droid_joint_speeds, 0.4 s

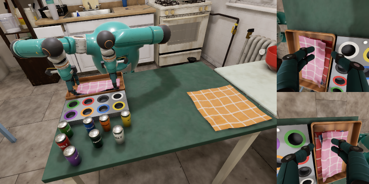R joints 133 79 -76 100 117 -107 -126, 486 -243 76, -24 0 -97, -97 0 24, 44, tips 0 -32 145, 12 30 147, -12 30 147. L joints 141 36 -78 76 -62 100 75, 489 -44 77, -24 -1 -97, 97 0 -24, 44, tips 0 31 145, 12 -30 147, -12 -30 147. Torso joints 221. Base. Camera 1131 -27 480, -78 13 -61, 21 98 -6

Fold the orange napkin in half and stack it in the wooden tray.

[0.19, 0.08, -0.01, 0.10, -0.09, 0.06, 0.04, 0.65, 0.000, 0.000, 0.000, 0.000, 0.000, 0.000, 0.000, 0.000, 0.000, 0.16, 0.04, 0.01, 0.09, -0.13, -0.01, 0.07, 0.65, 0.000, 0.000, 0.000, 0.000, 0.000, 0.000, 0.000, 0.000, 0.000, -0.002, 0.000, 0.000, 0.000]
